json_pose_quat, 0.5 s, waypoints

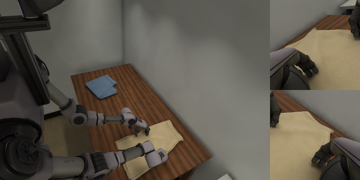R 582 -88 31, -5 17 -98, 96 29 0, 60, tips 15 9 125, 24 84 126, 5 85 126, -14 84 122, -36 85 109. L 572 106 31, -3 -17 -99, -98 20 0, 60, tips 15 -9 124, 24 -84 125, 5 -85 125, -14 -84 122, -36 -85 109. Base. Camera 221 -475 1015, 33 69 -64, 92 -40 4
{"right": {"position": [0.582, -0.088, 0.031], "rotation": [0.070, -0.592, -0.801, -0.054], "gripper": 0.060, "thumb": [0.015, 0.009, 0.125], "index": [0.024, 0.084, 0.126], "middle": [0.005, 0.085, 0.126], "ring": [-0.014, 0.084, 0.122], "little": [-0.036, 0.085, 0.109]}, "left": {"position": [0.572, 0.106, 0.031], "rotation": [0.066, 0.631, -0.771, 0.055], "gripper": 0.060, "thumb": [0.015, -0.009, 0.124], "index": [0.024, -0.084, 0.125], "middle": [0.005, -0.085, 0.125], "ring": [-0.014, -0.084, 0.122], "little": [-0.036, -0.085, 0.109]}, "base": [0.000, 0.000, 0.000]}

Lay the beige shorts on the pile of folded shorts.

{"right": {"position": [0.582, -0.088, 0.023], "rotation": [0.061, -0.592, -0.801, -0.058], "gripper": 0.061, "thumb": [0.015, 0.010, 0.125]}, "left": {"position": [0.571, 0.106, 0.023], "rotation": [0.060, 0.634, -0.769, 0.065], "gripper": 0.061, "thumb": [0.016, -0.009, 0.124], "middle": [0.005, -0.084, 0.125]}}
